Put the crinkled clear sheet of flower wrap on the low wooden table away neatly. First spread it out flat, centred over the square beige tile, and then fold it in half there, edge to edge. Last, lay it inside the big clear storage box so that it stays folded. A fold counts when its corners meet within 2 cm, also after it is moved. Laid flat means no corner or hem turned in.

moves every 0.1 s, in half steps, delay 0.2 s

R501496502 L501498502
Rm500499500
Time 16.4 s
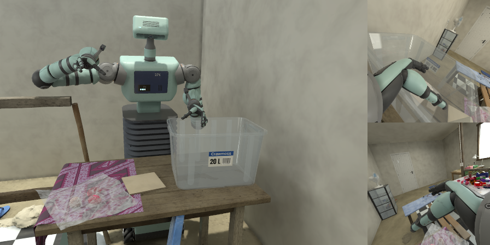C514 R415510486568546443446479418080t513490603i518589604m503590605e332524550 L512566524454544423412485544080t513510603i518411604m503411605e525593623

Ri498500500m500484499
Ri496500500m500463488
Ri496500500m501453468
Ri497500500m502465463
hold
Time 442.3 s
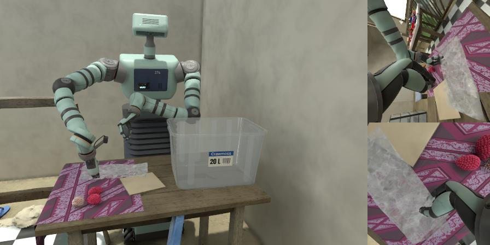C514 R410618496487557581523581447004t513527605i513552606m506536562e371531520 L437588524524590464571509570000t511464603i518458605m503459605e513570569

Rt500505500i501494500
Rt500505500i501493499
Rt500505500i501493498
Rt500506500i501494498
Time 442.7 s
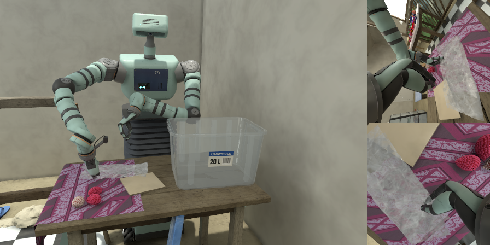C514 R410618496487557581523581447000t513532605i513546606m506536562e371531520 L437588524524590464571509570000t511464603i518458605m503459605e513570569

Rt500508499i501494498
Rt500507497
Rt501512496i502488496m500500498
Rt501516494i503484494m500500497
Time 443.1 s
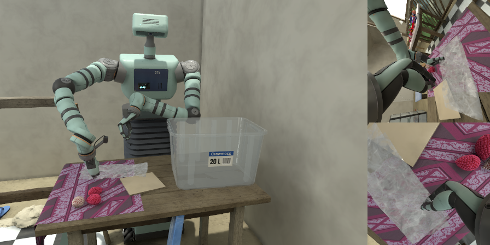C514 R410618496487557581523581447000t513534606i514545606m506536562e371531520 L437588524524590464571509570000t511464603i518458605m503459605e513570569

hold
Rm500500497
hold
Rm500500497
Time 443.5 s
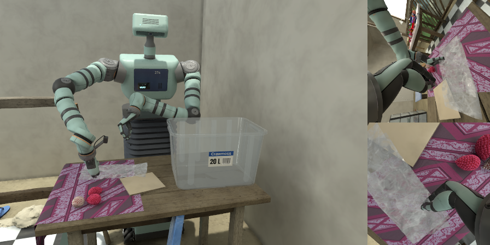C514 R410618496487557581523581447000t512533606i514544606m506536558e371531520 L437588524524590464571509570000t511464603i518458605m503459605e513570569

R501496502501500502500
R502492504500502504500m500500497 L494496501502500499500
R503488505499504507500 L488494499501500497500
R503480507499508512500m500500498 L483492497500502496500i500502499
R507474510497514517500m500501498 L483492497502502495500
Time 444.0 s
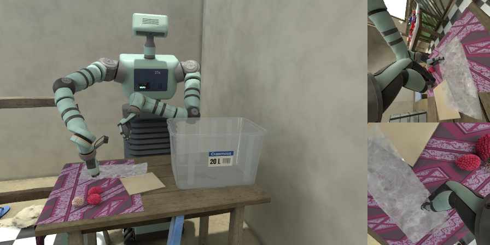C514 R410617496486557581521582446000t512533606i514544606m506537555e371530520 L436588523525590465571508570000t511464603i518458605m503459605e511569568

R509472514496516520500 L481490498502502495500
R510470513497518521500 L481492498502502495500
R515472513498518523500 L481492498503502496500e483482482
R518476516497518526500 L483492497503502496500e487476477
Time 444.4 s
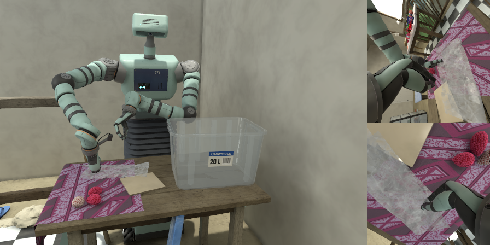C514 R411612498488557581504582443000t513533606i514543606m506537553e372523518 L432587522528590465572504569000t511464603i518458605m503459605e505567567

R523480516497520528500 L483492497501502497500e486476480
R529482515497522528500 L486492498501502497500e488478484
R533486518496522529500 L494494501e495486489
R533488520496522529500
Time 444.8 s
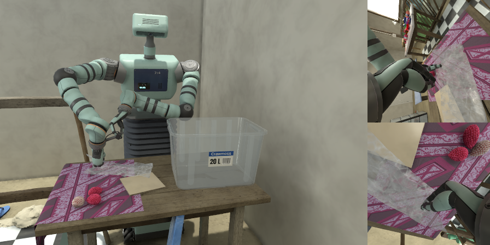C514 R415608501489556582480579443000t513533606i514543606m506538553e379519515 L428586521530589466573501569000t511464603i518458605m503459605e502563563

R535488519496522529500
R535490519496522529500
R535490519496522529500
R534488517497522526500
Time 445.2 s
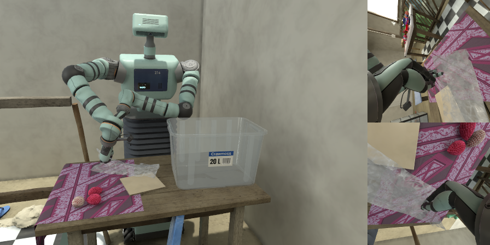C514 R422606504491557582457572446000t513534606i514543606m506538553e387517514 L427586521531589467573500568000t511464603i518458605m503459605e502562562

R532490516498520523500
R526492514497516521500
R518492511499512516500
R512494507498508510500
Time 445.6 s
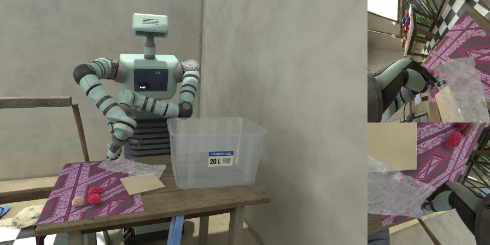C514 R430605508493557582433558454000t513534606i514543606m506538553e402516513 L427586521531589467573500568000t511464603i518458605m503459605e502562562

R505496506
hold
hold
hold
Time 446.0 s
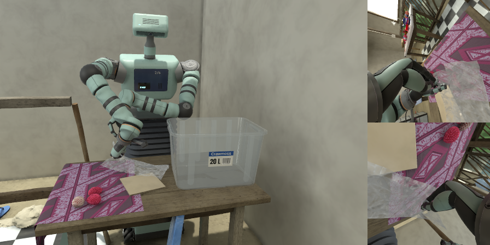C514 R432604509493558582427553456000t513534606i514543605m506538553e404515513 L427586521530589467573500568000t511464603i518458605m503459605e502562562

hold
hold
R498498501
hold
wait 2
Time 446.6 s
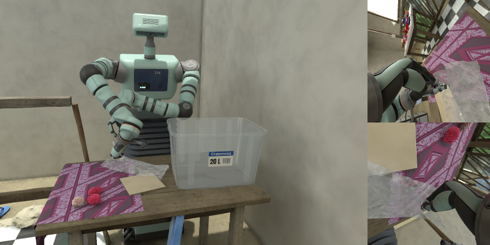C514 R432605509493558582427553456000t513534606i514543605m506538553e404516513 L427586521530589467573501568000t511464603i518458605m503459605e502562562

L498502496t500498500e503490492
L498510492e504484485
L499512489e506482484
L500514487e506482484
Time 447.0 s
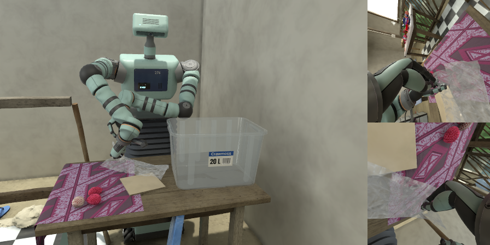C514 R432605509493558582427553456000t513534606i514543605m506538553e404516513 L427587520531589467573501568000t511464603i518458605m503459605e502560561

L496514486e502480486
L492514488e497480488
L488510493e492480488
L485510496t501495499i499505499m500503499e488482488
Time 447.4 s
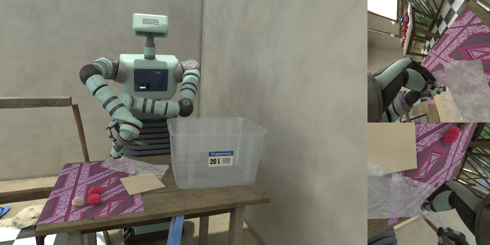C514 R432605509493558582427553456000t513534606i514543605m506538553e404515513 L426591517531589467573500568000t511464603i518457605m503458605e502556558

L484510494t502492497i499507498m500504498e484484490
L484510494t502492497e483482492
L482510495t502492497i499507497m501503498e483482492
L484512494e483484492
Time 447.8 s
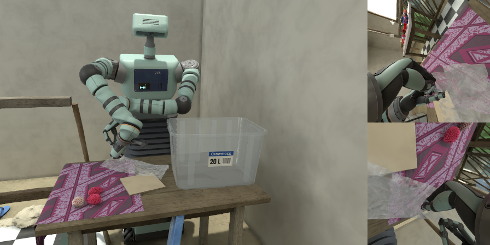C514 R432605509493558582427553456000t513534606i514543605m506538553e404516513 L422594515531589467573500568000t511462603i518458605m503459605e500554556

L489514494e484486494
L489514494e485484496
L490516493e485486496
L492516493e485488496
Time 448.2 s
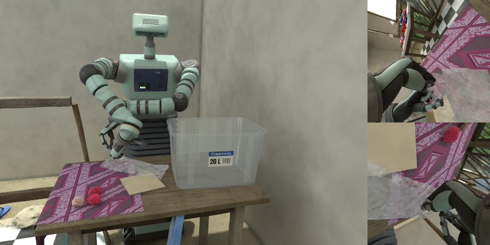C514 R432605509493558582427553456000t513534606i514543605m506538553e404515513 L419598513531589467573500568000t511462603i517458605m504459605e495549555

L495516494e488490497
L497516493e488490497
L498516492e488490497
L498518492e488492499
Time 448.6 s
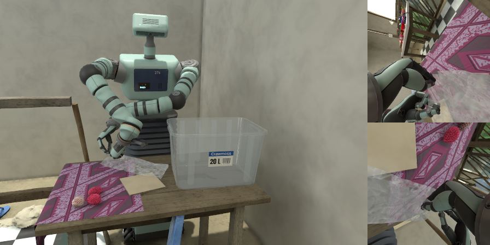C514 R432605509493558582427553456000t513534606i514543605m506538553e404515513 L417602511531589467573500568000t511462603i517458605m504459605e492547554

L500518491
L505516491
L507514492
L506512495
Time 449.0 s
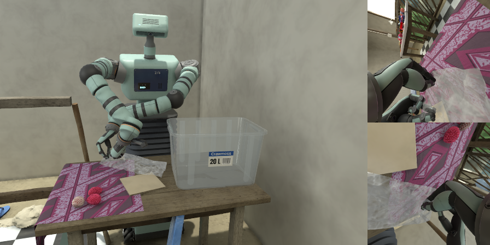C514 R432605509493558582427553456000t512534606i514543605m506538553e404515513 L417607509531589467573500568000t511462603i517458605m504459605e490546554

L505506497
hold
L501496502499500498500
hold
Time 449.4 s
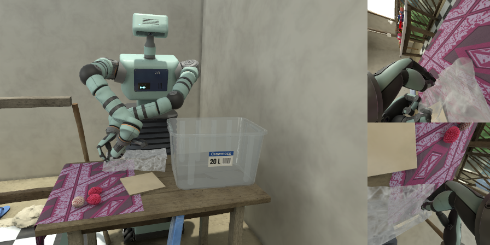C514 R432605509493558582427553456000t512534606i514543605m506538553e404515513 L418609507530589467573501568000t511462603i517458605m504459605e490547555

hold
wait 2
L504500500
L506502499497500499500
L507504497496498497500
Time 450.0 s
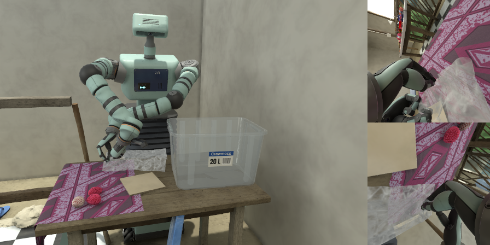C514 R432605509493558582427553456000t512534606i514543605m506538553e404515513 L418609507531589467573500568000t511462603i517458605m504459605e490547555

L507504497496498497500
L506502499496498497500
L506502499496498497500
L508504498496498497500
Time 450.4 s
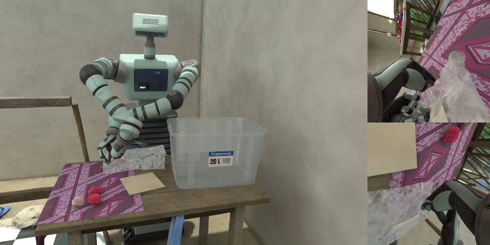C514 R432605509493558582427553456000t512534606i514543605m506538553e404515513 L419611506534587465572500569000t511462603i517458605m504459605e490548556

L508504498496498495500
L508502498497498495500
L509502500497498495500
L509502500496498495500
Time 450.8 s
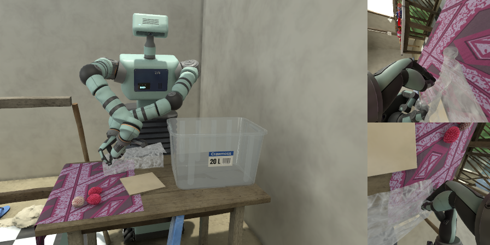C514 R432605509493558582427553456000t512534606i514543605m506538553e404515513 L421612505536586463571500570000t511462603i517458605m504459605e489548556

L508502498496498497500
L508502498498498496500
L509502500498498496500
L509500500
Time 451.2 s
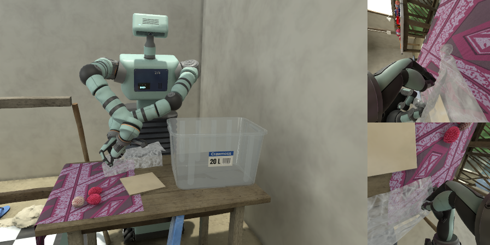C514 R432605509493558582427553456000t511534606i514542605m506538553e404515513 L422613505540584462570499571000t511462603i517458605m504459605e488549557

L509500500
L509500500
L509500500
hold
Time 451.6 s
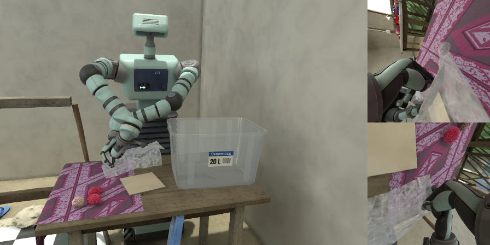C514 R432605509493558582427553456000t511534605i514542605m506538553e404515513 L424614504541583462570499572000t511462603i517458605m504459605e489550557

hold
hold
hold
hold
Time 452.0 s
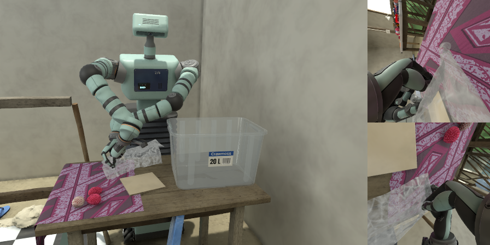C514 R432605509493558582427553456000t511534605i514542605m506538553e404515513 L425614504541583462570499572000t511462603i517458605m504459605e490550557

hold
L497492499501500502500
L495488498503502505500
L492480497504504509500
L489474496504506509500
L486474498503504505500e498482490
L486474502e490482493
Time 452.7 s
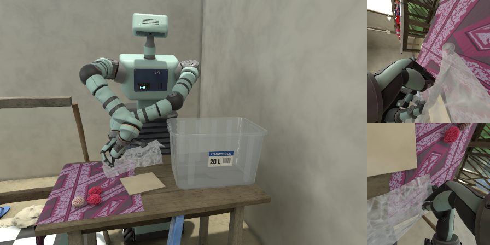C514 R432605509493558582427553456000t511534605i514542605m506538553e404515513 L423612503536586463571500570000t511462603i517458605m504459605e491548555

L486472507
L486470509
L492470511
L495470513
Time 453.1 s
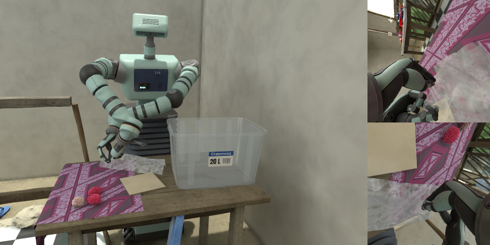C514 R432605509493558582427553456000t511534605i514542605m506538553e404515513 L419607503535586464572500570000t511462603i517458605m504459605e489545554

L498470514
L498470514
L500472515e506478489
L503472516e506468484
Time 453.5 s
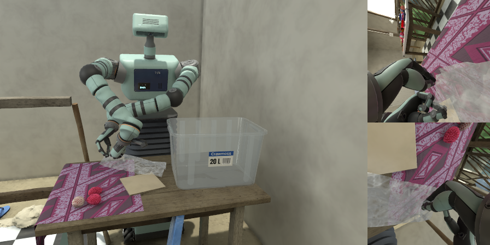C514 R432605509493557582427553456000t511534605i514542605m506538553e404515513 L418601506535586463572501569000t511462603i517458605m504459605e490543553

L504472518t502495499i500505498m500502498e507476488
L507472519t501500500i500502499m500501499e512486492
L508472518
L512474521503500501500m500501500
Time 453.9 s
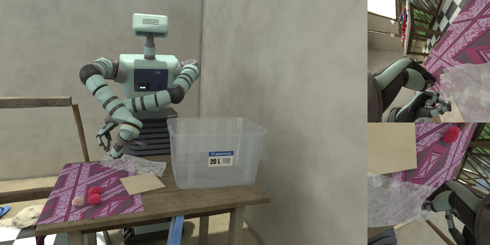C514 R432605509493558582427553456000t511534605i514542605m506538553e404515513 L418596509535586463572501569000t511462603i518458605m504458605e491539551

L519474526i500502500e530508497
L524472533504502503500e538512496
L530472535504502503500e541504494
L531472534502500504500
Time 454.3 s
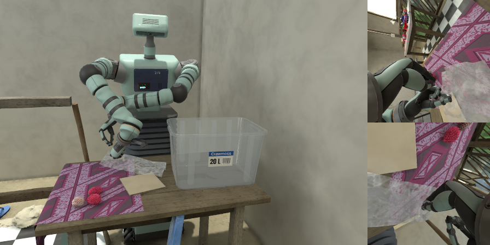C514 R432605509493558582427553456000t511534605i514542605m506538553e404515513 L421591513534587464572500569000t512463603i518457606m503458606e496538550

L536474534501500506500
L543478535498498510500
L548482533495496513500
L551484529493496514500
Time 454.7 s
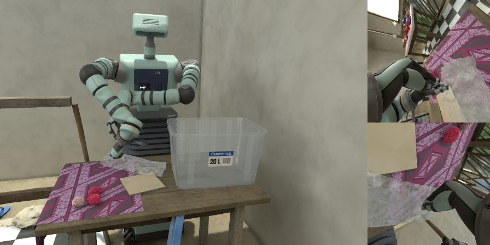C514 R432605509493558582427553456000t511534605i514542605m506538553e404515513 L429585521529589465573503568000t512463603i518457606m503458606e508540549

L541490523492496511500
L527494516494498507500e533502504
L513494509m500502499
L504496503
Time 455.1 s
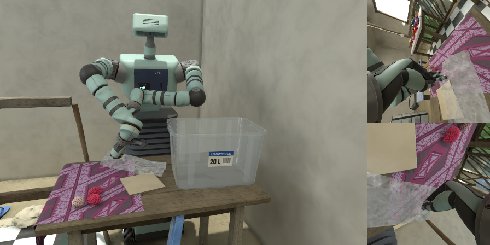C514 R432605509493558582427553456000t511534605i514542605m506538553e404515513 L437582526522590461570513570000t512463603i518457606m503458606e518543550

hold
hold
R501494502501498497500
R501492502501494493500
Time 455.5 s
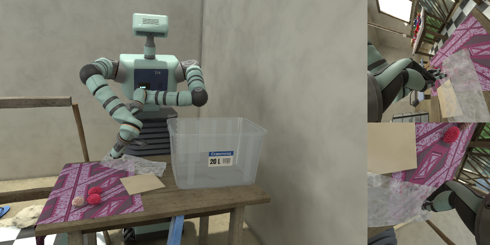C514 R432605509493558582427553456000t511534605i514542605m506538553e404515513 L439582527521590461570514570000t512463603i518457606m503458605e520542550

R502490499501490488500
R503488496503486483500
R502486495503484479500
R502484495502482477500
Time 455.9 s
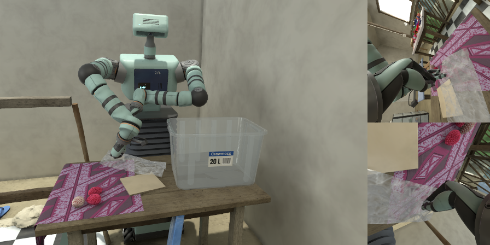C514 R432603508492557582434558453000t511534605i514542605m506538553e401515513 L439582527521590461570514570000t512463603i518457606m503458605e520542550

R504484494502482477500
R504484494502482477500
R504486494502482477500
R503488492504482476500
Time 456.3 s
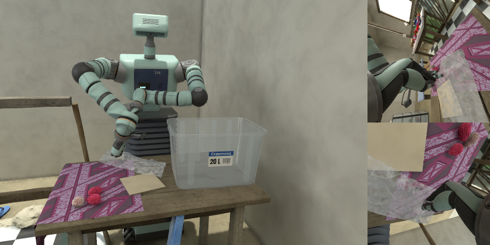C514 R433601507491557582452570447000t511534605i514542605m506538553e394513513 L439582527521590461570514570000t512463603i518457606m503458605e520542550

R506490489504482476500
R507492486502482477500
R506494484502482477500
R506494480502482477500
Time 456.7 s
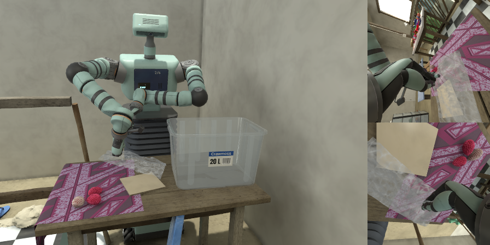C514 R434599504490556582474578443000t511534605i514542605m506538553e389515513 L439582527521590461570514570000t512463603i518457606m503458605e520542550

R508496479502482477500
R510500478504482476500
R510502478504482476500
R509502476502482477500
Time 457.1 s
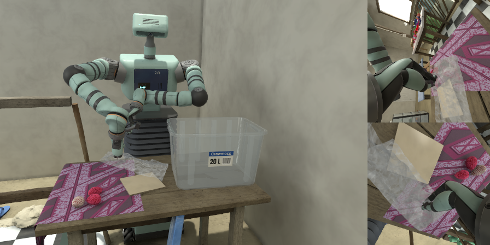C514 R435599500488557582493582442000t511534605i514542605m506538553e386517514 L439582527521590461570514570000t512463603i518457606m503458605e520542550

R509506476501484479500
R509512481500486482500
R508518485501490488500
R506522489501494493500
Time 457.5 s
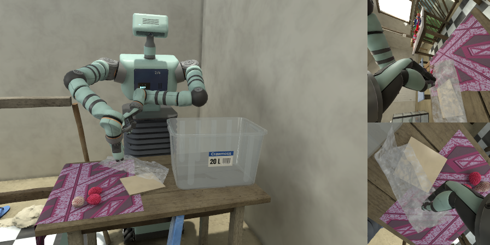C514 R436600494487556582515582445000t511534605i514541605m506538553e387523514 L439582527521590461570514570000t512463603i518457606m503458605e520542550

R506524493
R504524494
R503522496
R504522498
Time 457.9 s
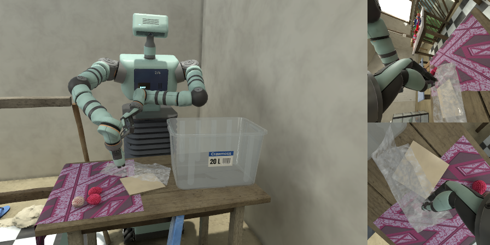C514 R438606490486556582523582447000t511534605i514541605m506538553e392530515 L439582527521590461570514570000t512463603i518457606m503458605e520542550

R501520497
R502518499498500501500
R502518499
R500518500
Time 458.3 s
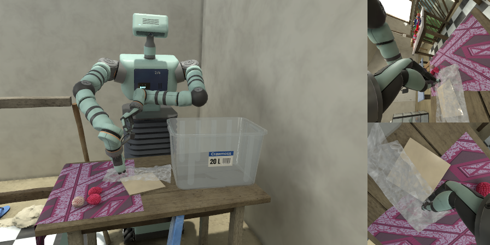C514 R438612489486556581523582447000t511534605i514541605m506538553e395534516 L439582527521590461570514570000t512463603i518457606m503458605e520542550

R500514500
R503512501
hold
hold
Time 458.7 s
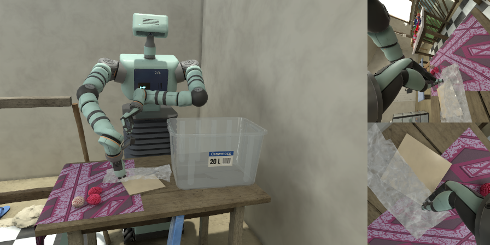C514 R438616488486557581523582447000t511534605i514541605m506538553e398537517 L439582527521590461570514570000t512463603i518457606m503458605e520542550

hold
hold
R496498502
R492500502
R489502501
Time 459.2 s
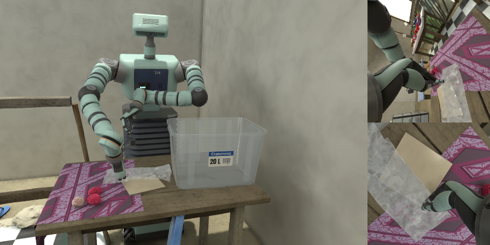C514 R438617488486557581523582447000t511534605i514541605m506538553e399538517 L439582527521590461570514570000t512463603i518457606m503458605e520542550

R489502501
R489502501
R491500500t503515495i502488495
R494492505t502509497i501494497m500500502
